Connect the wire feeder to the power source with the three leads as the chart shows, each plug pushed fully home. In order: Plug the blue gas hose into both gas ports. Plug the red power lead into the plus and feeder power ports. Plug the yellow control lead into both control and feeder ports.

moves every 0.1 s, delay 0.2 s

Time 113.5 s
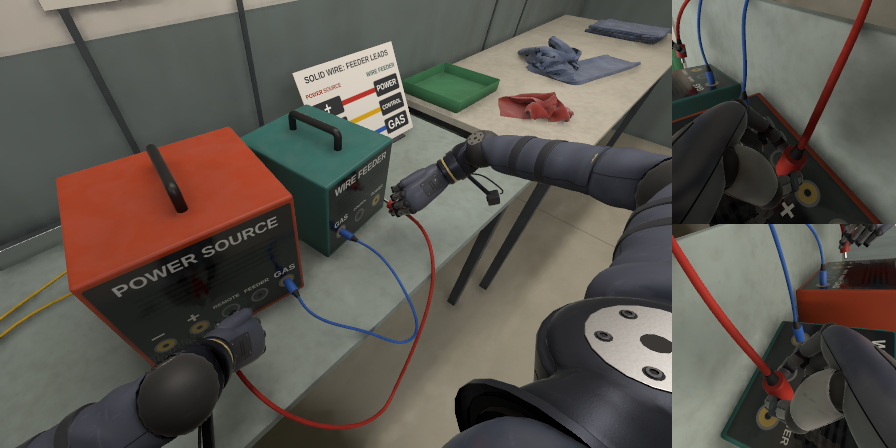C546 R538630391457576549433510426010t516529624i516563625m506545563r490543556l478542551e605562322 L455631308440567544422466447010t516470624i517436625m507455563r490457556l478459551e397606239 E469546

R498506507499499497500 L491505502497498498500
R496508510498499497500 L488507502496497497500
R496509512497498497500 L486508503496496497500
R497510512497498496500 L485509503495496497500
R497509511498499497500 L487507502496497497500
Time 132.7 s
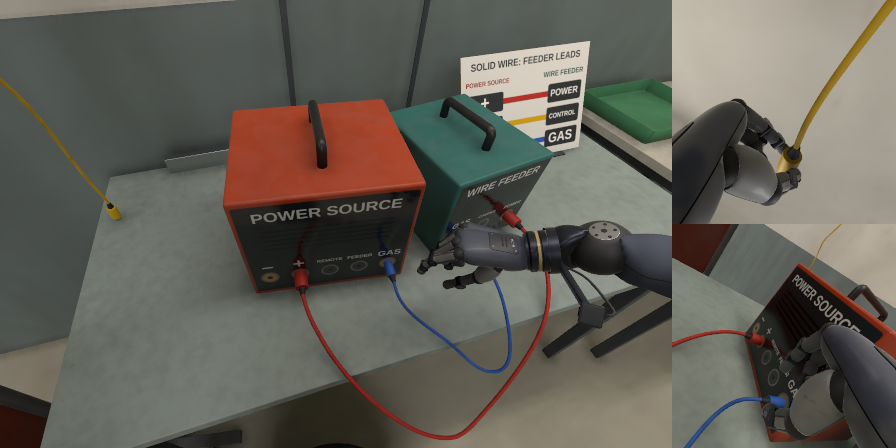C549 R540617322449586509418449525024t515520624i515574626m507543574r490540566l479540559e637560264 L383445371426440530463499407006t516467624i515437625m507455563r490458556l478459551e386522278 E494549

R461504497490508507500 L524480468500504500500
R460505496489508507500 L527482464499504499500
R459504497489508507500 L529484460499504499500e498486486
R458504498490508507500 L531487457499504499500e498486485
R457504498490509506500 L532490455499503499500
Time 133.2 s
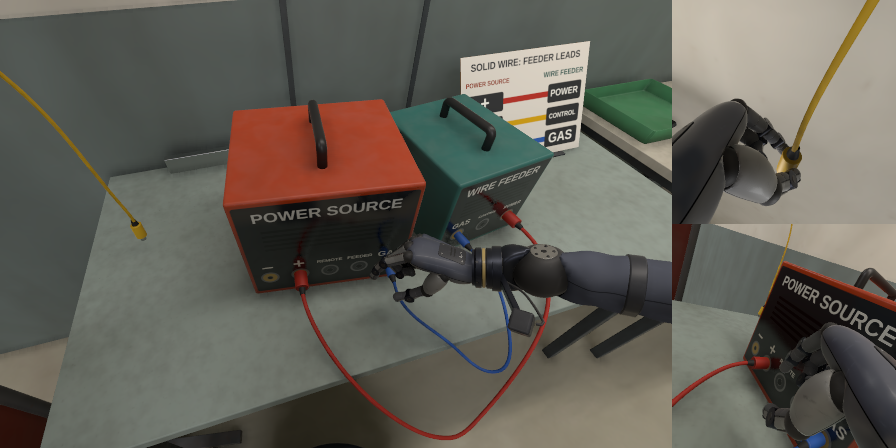C549 R519619320439579499430446547024t515520624i515574626m507543574r490540566l479540559e631569277 L396435354429440536456498410006t515467624i515437625m507455563r490457556l478459551e385516272 E494549

R457504498489510505500 L533494455498503499500
R457503498489510504500 L533496456497503498500
R459503498489510504500 L532499457497503498500
R461503497489510503500e470528520 L531502459498503499500
R463503496489510503500e469525518 L528506463498503499500e504487490
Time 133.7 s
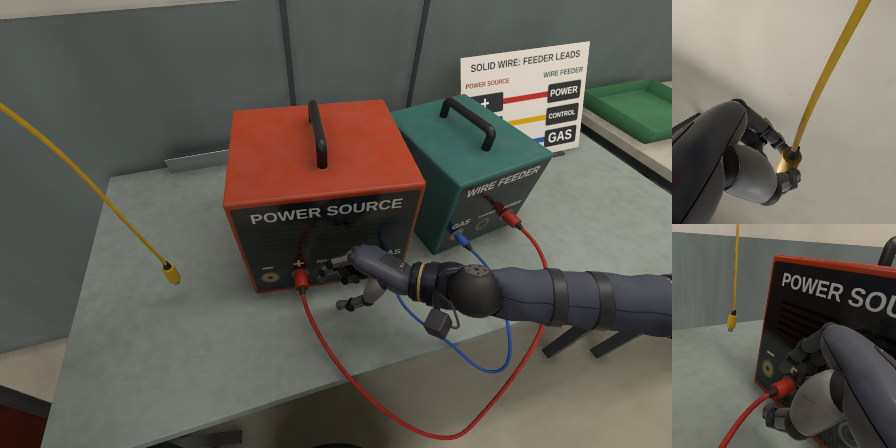C549 R496621318431572495445452569024t515520624i515574626m507543574r490540566l479540559e618585289 L414432331430443543450496413006t515467624i515437625m507455563r490457556l478459551e386509266 E494549

R466502495490510502500 L524509467497503498500
R469502494489511501500 L520512472497502499500
R472502493489511501500 L517515478497502499500
R474502492489510500500 L514518484497502500500
R477501491489510500500e469518507 L511519488497502500500
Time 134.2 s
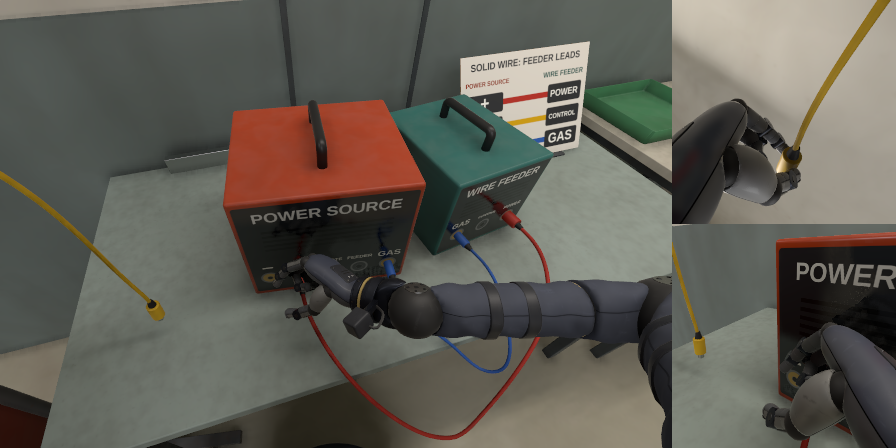C549 R477622316427568494462467586024t515520624i515574626m507543574r490540566l479540559e601598297 L428437313432446549446493416006t515467624i515437625m507455563r490457556l478459551e387505263 E494549

R480500489489510500500 L507520491498502500500
R482500488488510499500 L505521494499502500500
R484500487488510499500 L505521495499502500500
R486500486488509499500 L505520496
R490499488491507499500 L505518495
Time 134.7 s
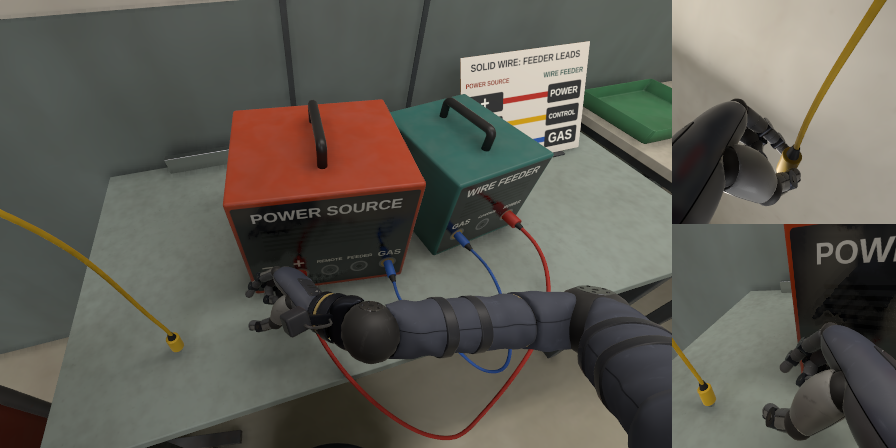C549 R466623310426567493479487597024t515520624i515574626m507543574r490540566l479540559e585608298 L433448308434447553442490419006t515467624i515437625m507455563r490457556l478459551e384507262 E494549

R493499491493505499500 L505516495501501500500
L504509497
R499500499 L501503499500500500500
hold
hold
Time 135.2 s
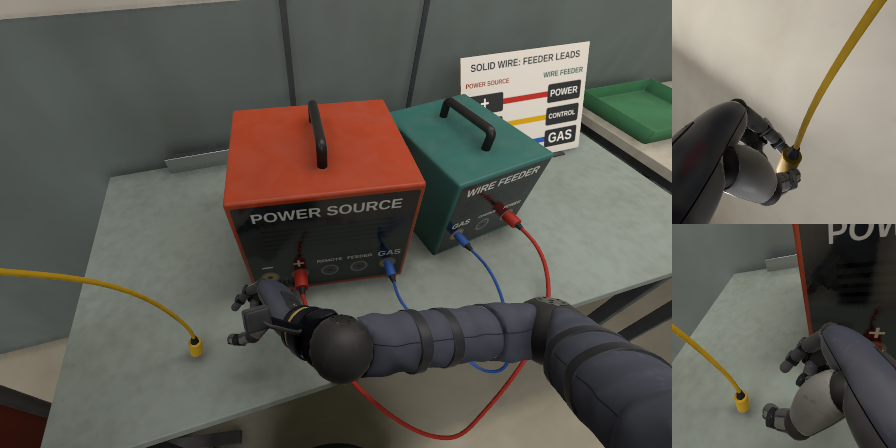C549 R462623306426567491488500599024t515520624i515574626m507543574r490540566l479540559e578611297 L435455306435447554441490420006t515467624i515437625m507455563r490457556l478459551e383509262 E494549

hold
hold
L500499500
L501499500
L501499500
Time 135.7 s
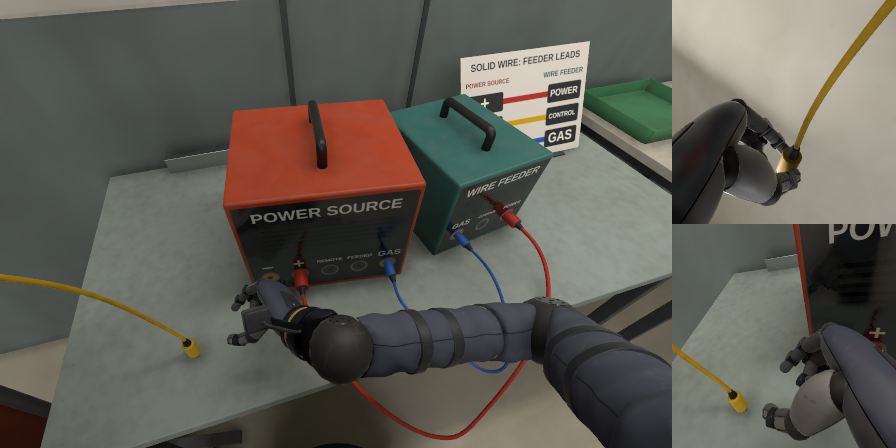C549 R462623306426567491488500599024t515520624i515574626m507543574r490540566l479540559e577611297 L435455306435447554441490420006t515467624i515437625m507455563r490457556l478459551e383509262 E494549

hold
hold
hold
hold
hold
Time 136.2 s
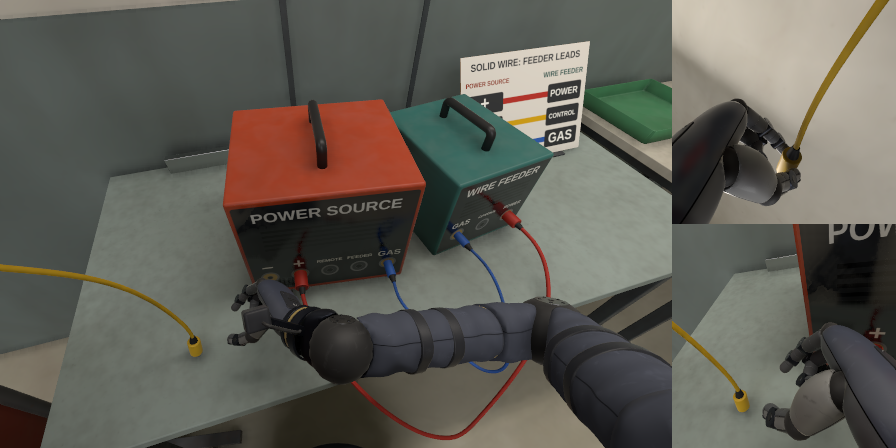C549 R462623306426567491488500599024t515520624i515574626m507543574r490540566l479540559e577611297 L435455306435447554441490420006t515467624i515437625m507455563r490457556l478459551e383509262 E494549

hold
hold
hold
hold
R489514500497501501500e492505498
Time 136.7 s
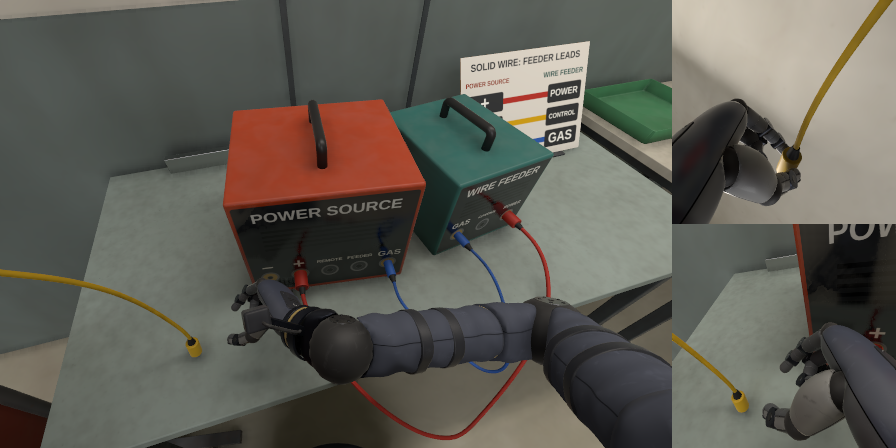C549 R462623306426567491488500599024t515520624i515574626m507543574r490540566l479540559e577611297 L435455306435447554441490420006t515467624i515437625m507455563r490457556l478459551e383509262 E494549

R478528500495501503500e485511494
R474533499494500503500
R474532499494500503500
R475529499495500503500
R477525499497500503500e481510491
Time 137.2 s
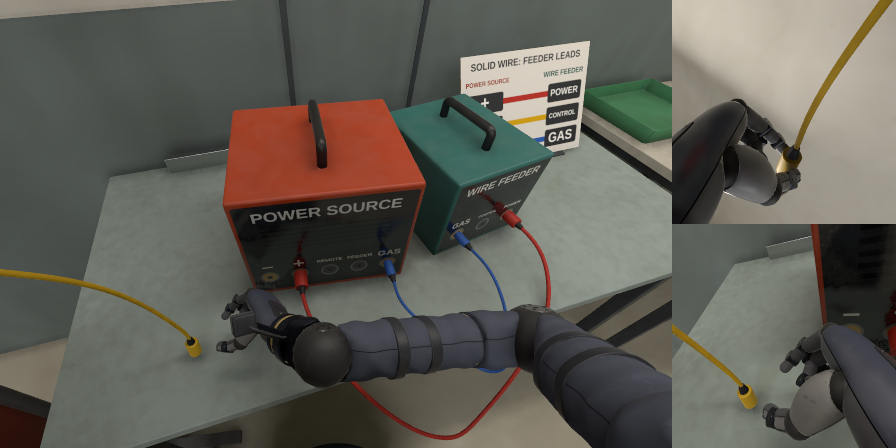C549 R453633305424563487489507599024t515520624i515574626m507543574r490540566l479540559e570616294 L435455306435447554441490420006t515467624i515437625m507455563r490457556l478459551e384509262 E494549

R479519498e481507494
R481513497e481505495
R484506497e484503497
R488501499
R494500500
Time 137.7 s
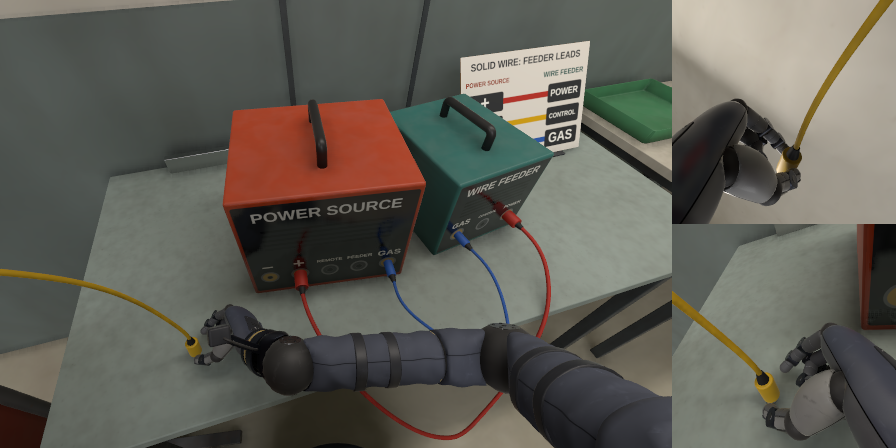C549 R441644304422560484488510599024t515520624i515574626m507543574r490540566l479540559e561620291 L435455306435447554441490420006t515467624i515437625m507455563r490457556l478459551e384509262 E494549

hold
hold
hold
R501499500t500503501i500495500
R502499500t500504501i500494500
Rt500504500i500494499
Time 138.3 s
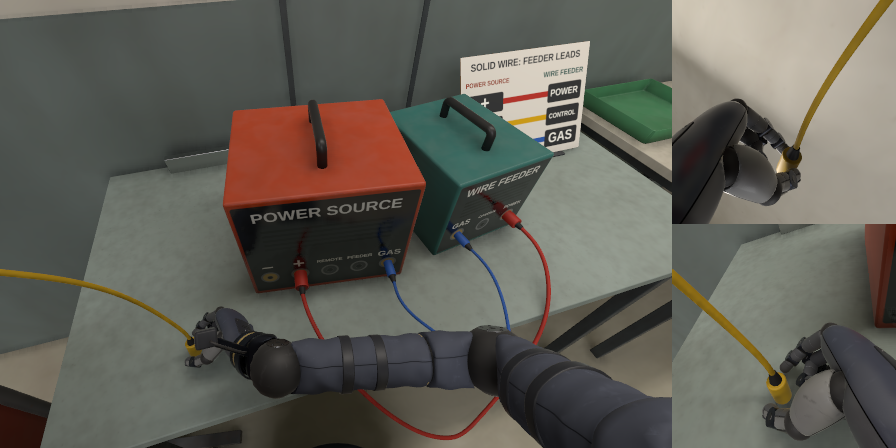C549 R438644304422560484488510599023t515520624i515574626m507543574r490540566l479540559e559620290 L435455306435447554441490420006t515467624i515437625m507455563r490457556l478459551e383509262 E494549

R501499500t500505500i500494500 L501499500
R500495500t500505500i500495500 L500495500
R500490500i500495500 L500490500t503478492e502495497
R500485499t499505500i500494500 L500486499
R500484499t499505500i500495500 L501484499
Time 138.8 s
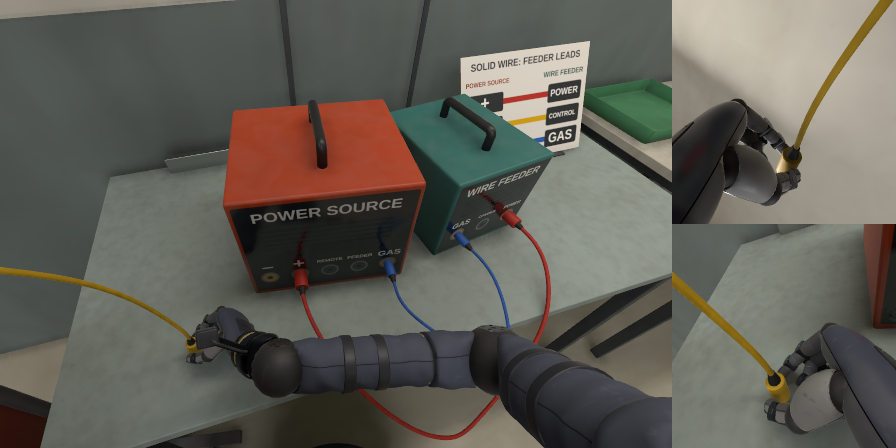C549 R439643304422560485489510599012t516527625i515565626m507543574r490540566l479540559e560620291 L435454306435447554441490420006t515467624i515437625m507455563r490457556l478459551e384508261 E494549

R500490499t500502499i500498499 L501489499
Rt502510497i502490496m500500499r500500499l500500499
Rt502519494i503481493m500500497r500500497l500500497
Rt503524491i504477490
R500501500i504478491m500500497r500500497l501500498 L500501500
